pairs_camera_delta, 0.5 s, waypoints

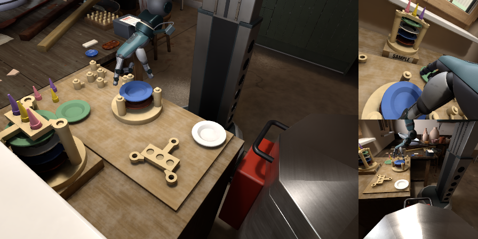R -145 -130 753, 3 88 48, -89 25 -39, 72, tips 15 -13 123, 16 106 124, 6 44 76. Camera 1294, 5 -72 -70

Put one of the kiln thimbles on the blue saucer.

position x=-75 y=-28 z=+34 rotation rx=+0.0 ry=+8.7 rz=+7.3 grip=-29 thumb thumb_x=+0 thumb_y=+15 thumb_z=+1 index index_x=-1 index_y=-28 index_z=+2 middle middle_x=+0 middle_y=+0 middle_z=-2
